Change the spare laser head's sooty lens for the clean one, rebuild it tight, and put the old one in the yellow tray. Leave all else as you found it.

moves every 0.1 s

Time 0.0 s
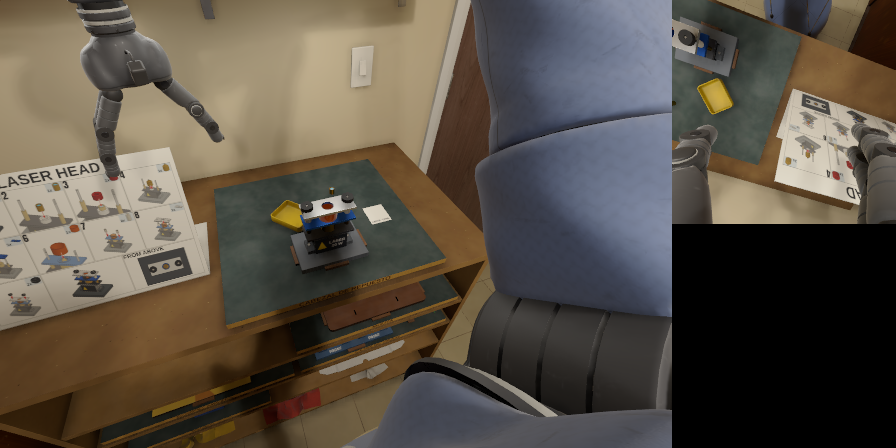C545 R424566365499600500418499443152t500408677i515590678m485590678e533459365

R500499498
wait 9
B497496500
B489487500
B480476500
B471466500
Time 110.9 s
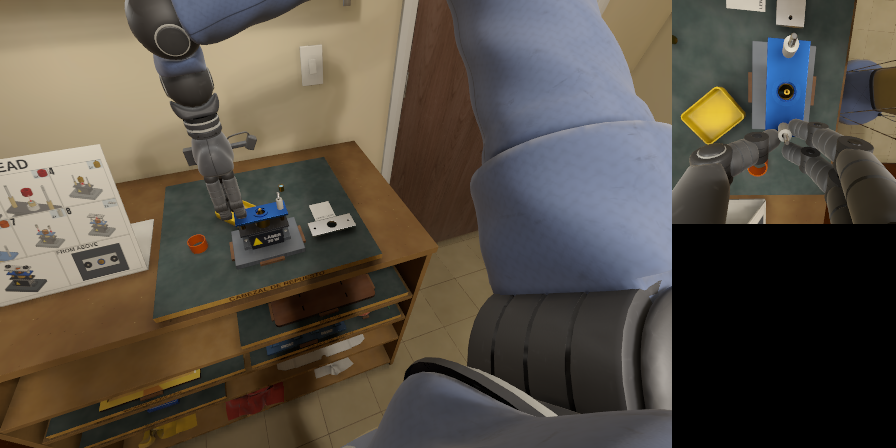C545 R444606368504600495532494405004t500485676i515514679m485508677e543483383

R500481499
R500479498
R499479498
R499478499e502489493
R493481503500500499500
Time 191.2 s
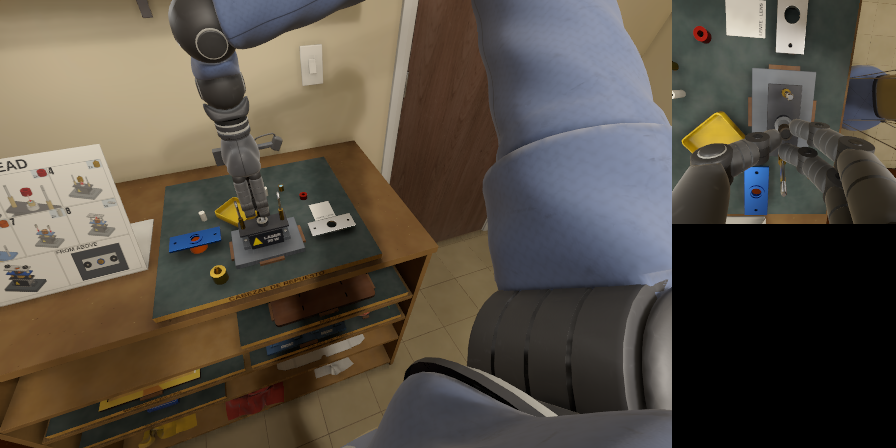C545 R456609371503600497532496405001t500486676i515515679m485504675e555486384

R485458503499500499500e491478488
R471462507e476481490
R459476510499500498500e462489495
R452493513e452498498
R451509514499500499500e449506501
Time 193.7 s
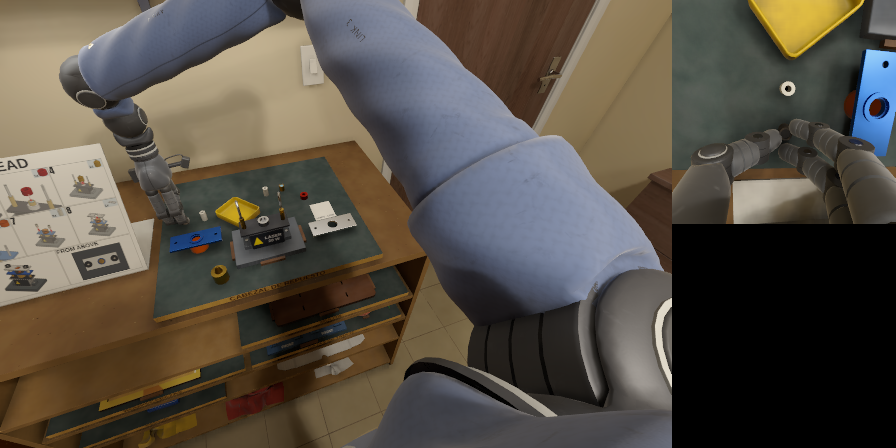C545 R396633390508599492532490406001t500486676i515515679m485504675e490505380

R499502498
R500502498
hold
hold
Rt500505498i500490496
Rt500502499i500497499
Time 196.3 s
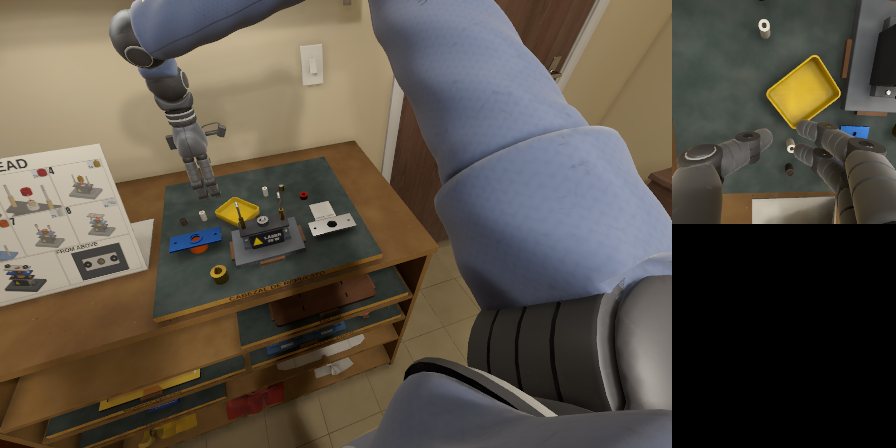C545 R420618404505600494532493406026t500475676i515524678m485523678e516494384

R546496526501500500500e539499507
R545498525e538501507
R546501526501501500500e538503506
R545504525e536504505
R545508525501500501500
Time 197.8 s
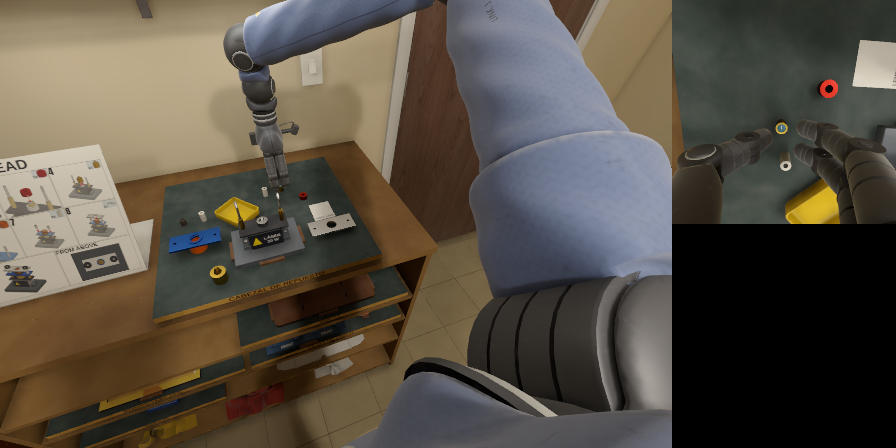C545 R458629426503600497532496405026t500475676i515524678m485523678e550503391

R499507500
R499509499
R499508499
R500506499
hold
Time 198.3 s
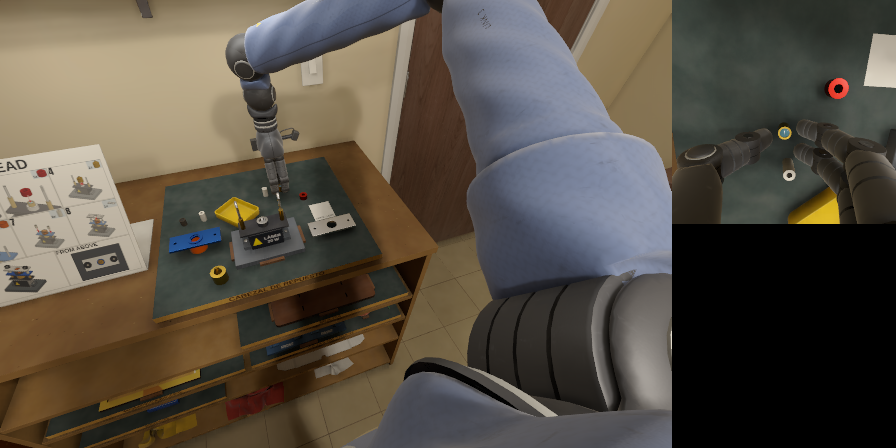C545 R457634427503600496532496405026t500475676i515524678m485523678e549506392

hold
hold
Rt500505500i500494500m500495500
hold
Ri500494500m500495500
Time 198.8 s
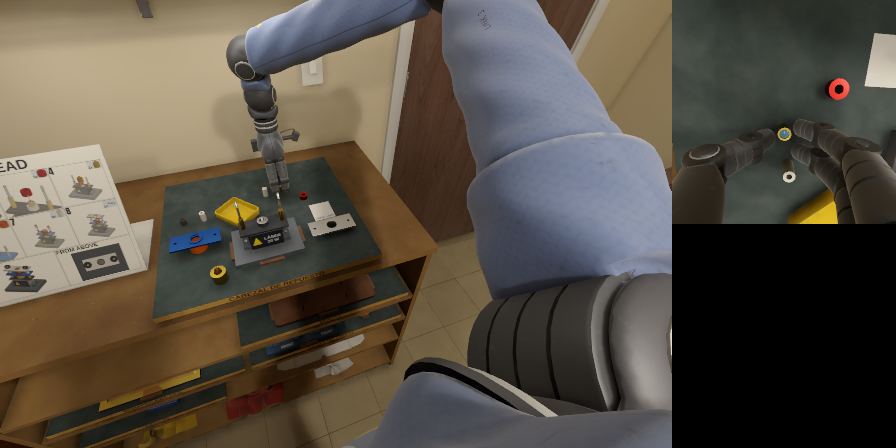C545 R458634427503600497532496405018t500479676i515519678m485519678e549506392

Rt500505500i500494500m500495500
Ri500494500m500495500
Rt500505500i500494500m500495500
Rt500499500i500499499m500495500
Rt500499500m500495500
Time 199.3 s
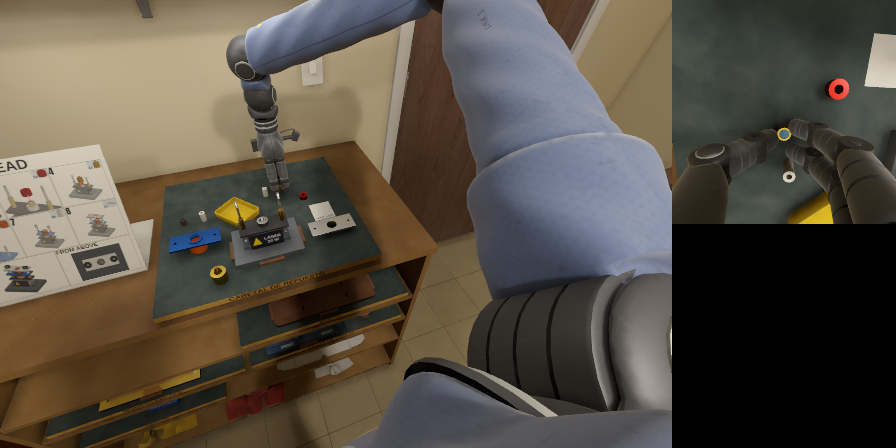C545 R458634427503600497532496405009t500482677i515515679m485513678e549506392

Rm500495500
Rm500495500
Rt500504499i500497499m500499499
Rt500508497i500494498m500497498
Rt500510496i500492497m500496497
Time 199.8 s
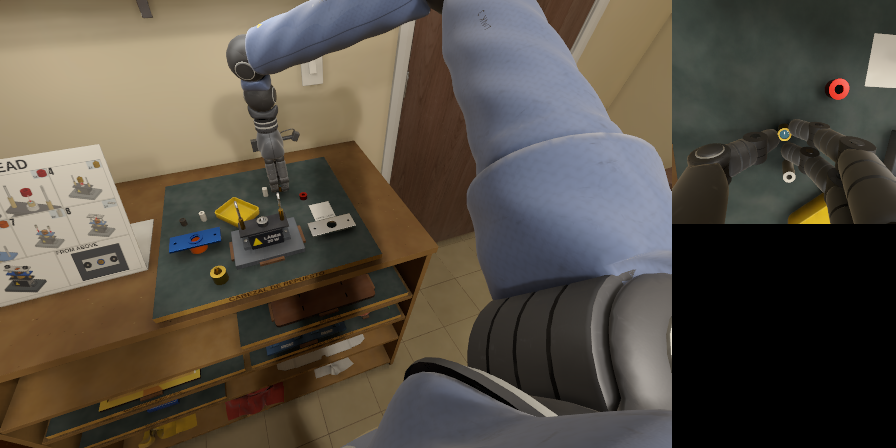C545 R458634427503600497532496405004t500484676i515515678m485507677e549506392

Ri500492497
R500495498i500491497m500497499
R500490498
R499481496
R499470492t500506498i500490497
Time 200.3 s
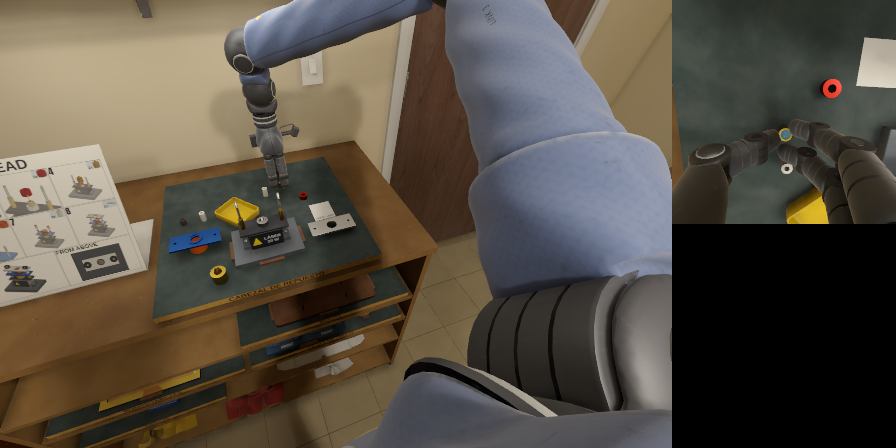C545 R458629426503600497532496405002t500485675i515515678m485504675e550504392

R499463483499500499500e501480492
R499460472
R498462464499500498500
R498465459
R498470455499500498500
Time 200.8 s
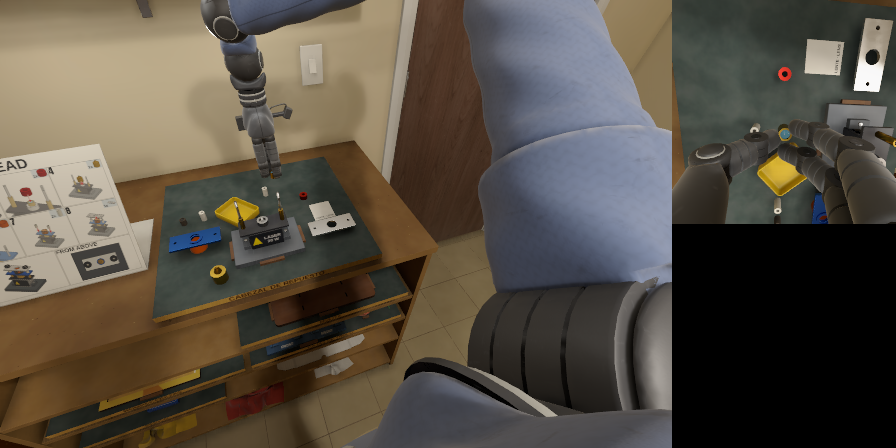C545 R457609409505600496532495405002t500485676i515514678m485503675e553492387

R498474452498500498500e502485493
R498478451e500486493
R498481449498500498500e497480490
R498488448498500498500e493479489
R497497448498500498500e492487493
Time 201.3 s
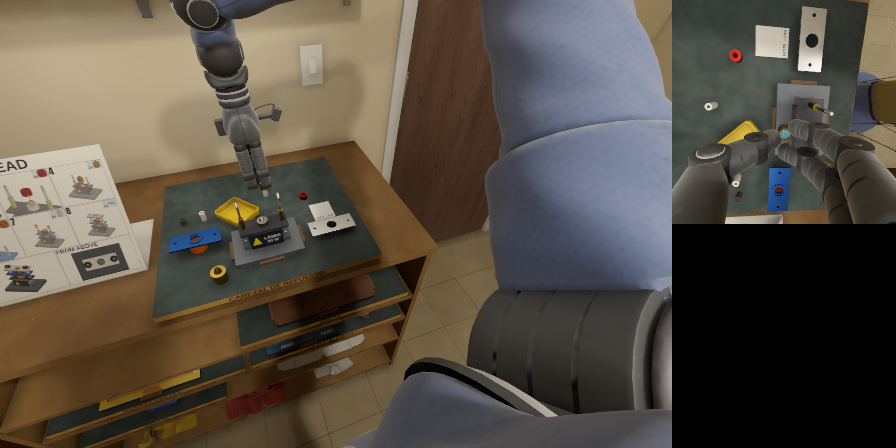C545 R456600386507600494531492405002t500485676i515514678m485503675e553481381

R498509456e492500500
R499520470498500499500t500507498i500489496
R499522484498500499500
R499517493
R499509497
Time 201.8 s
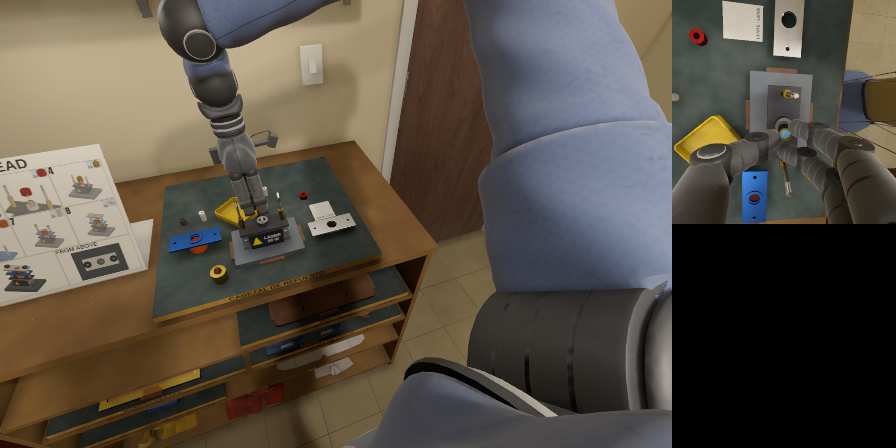C545 R455609372509599492531490406002t500485676i515514678m485503675e549484383

R500505498
R500503498
hold
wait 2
R500499498
hold
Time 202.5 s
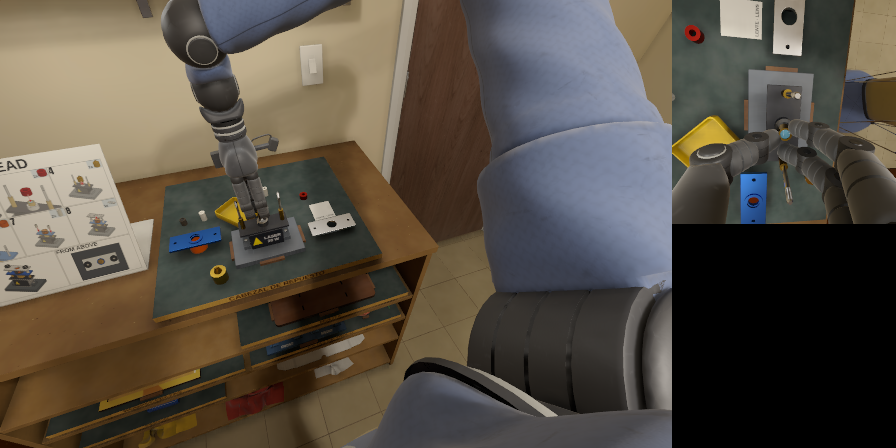C545 R455611372509599492531489406002t500485676i515514678m485503675e549485384

hold
hold
R500499498500500501500
R500500498501500502500
R500501498
R500501499
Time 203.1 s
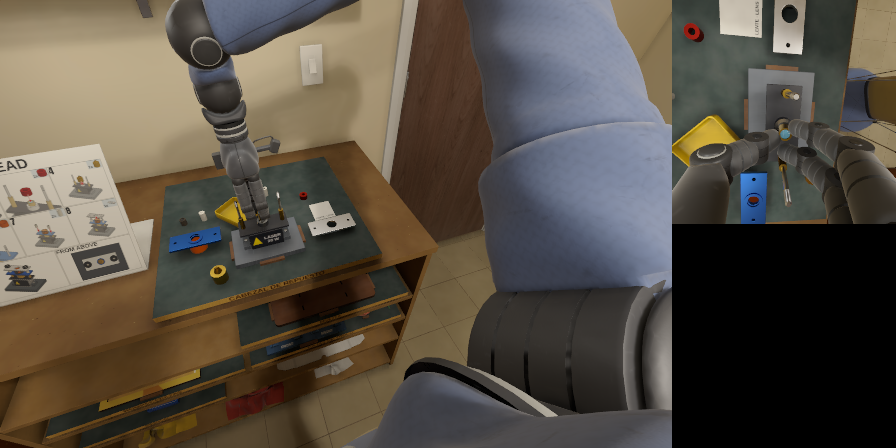C545 R455611372507599493532491406002t500485676i515514678m485503675e550486384

R500502499
R500502498
R500502498
R500502499
R500503499
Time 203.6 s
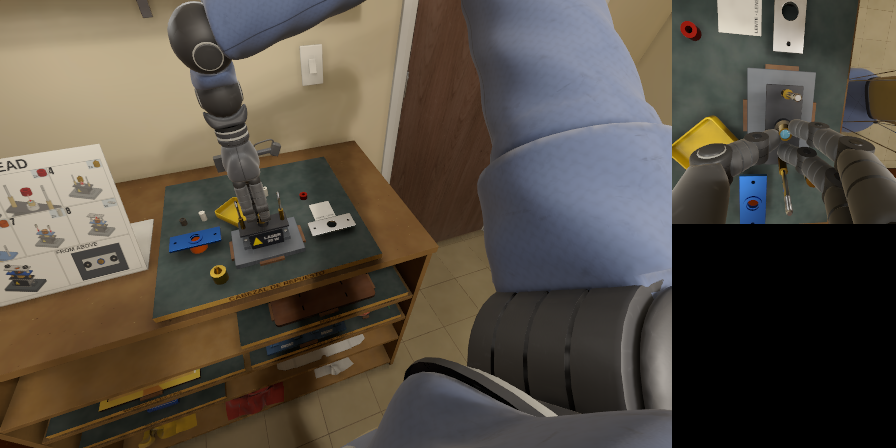C545 R456613372507599493532491406001t500485676i515514678m485503675e550487385

R499503498
Ri500488495m500499500
hold
hold
Rt500502500i500492498m500504502
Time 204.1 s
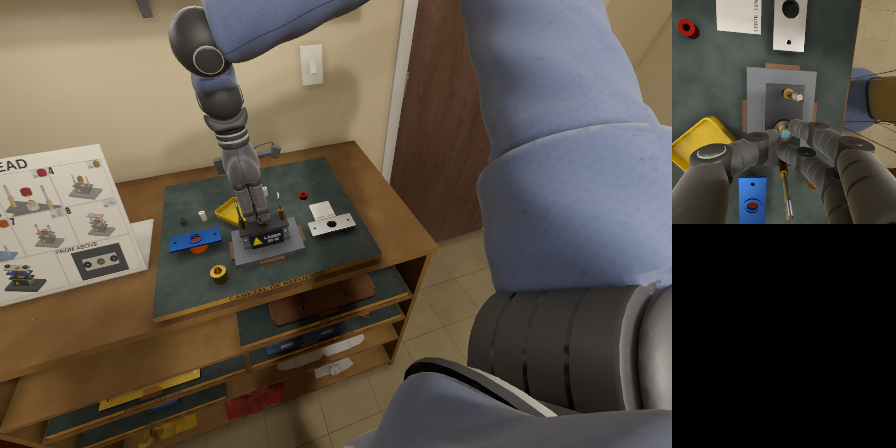C545 R455615372507599493532491406001t500485676i515514678m485503675e550488385

Rt500483506i500513504m500524508
R500499499t500455508i500539507m500556510
Rt500440504i500558505m500565505
Rt500445496i500554499m500562495
Rt500465492i500539493
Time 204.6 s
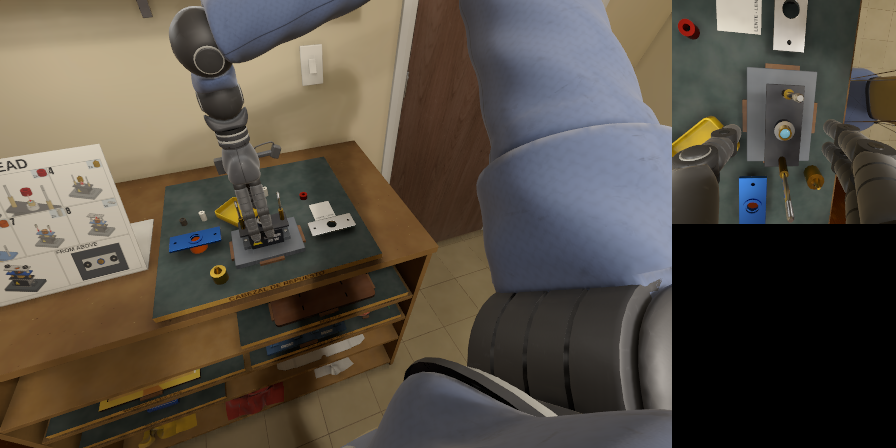C545 R455615372507599493532491406102t500434685i515559686m485561686e550488385

Rt500482494i500524493m500521494
Rt500492497m500509497
hold
R500495498t500507499i500493499m500493499
R500489498t500511499i500489499m500489499e502494497
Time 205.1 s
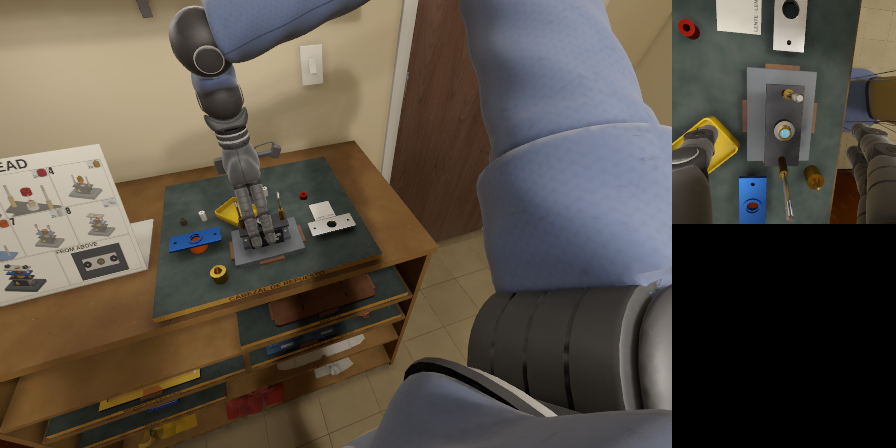C545 R456614372507599493532491406152t500411678i515588679m485588679e550487385

R500483499t500510499i500489499m500489499
R500479498t500509499i500489499m500489499
R501474502t500507500i500488500m500488500
R504468508t500507500i500487500m500487500
R508467517t500506500i500487500m500487500e518487492
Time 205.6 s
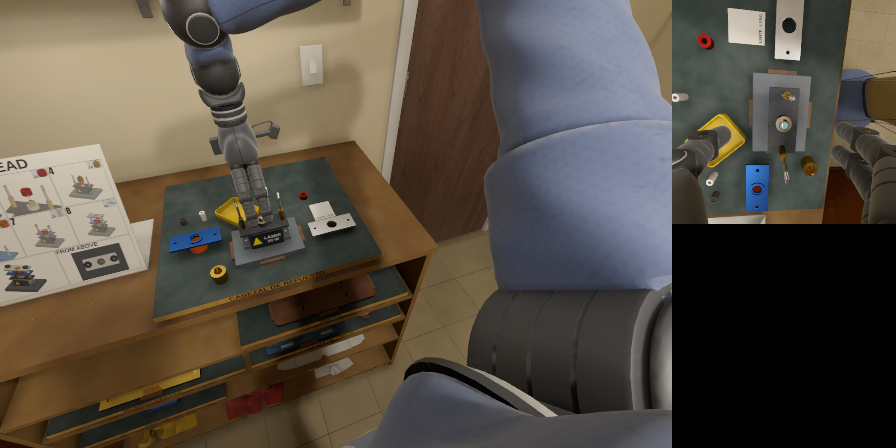C545 R456602374507600493532491406119t500426677i515568678m485568678e554481381

R514472527500500501500t500507500i500487500m500487500e520490492
R517480534t500507500i500487500m500487500
R518490538t500508499i500487500m500487500
R518499540500500500500t500509500i500488496m500488496
R518505539t500510500i500488490m500488490e513508503
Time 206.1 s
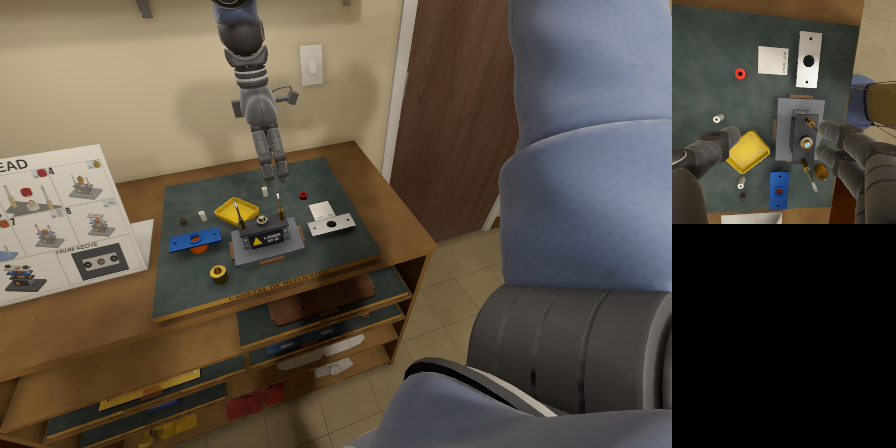C545 R465594393505600492532490406088t500438676i515548677m485548677e564480380

R518512537501500500500t500510500i500487483m500487483e511510504
R517518534501500501500t500510500i500488487m500488487e509514506
R515525531t500511496i500489492m500489492
R513531527t500512490i500491498m500491498
R510536522t500512486i500495499m500496499
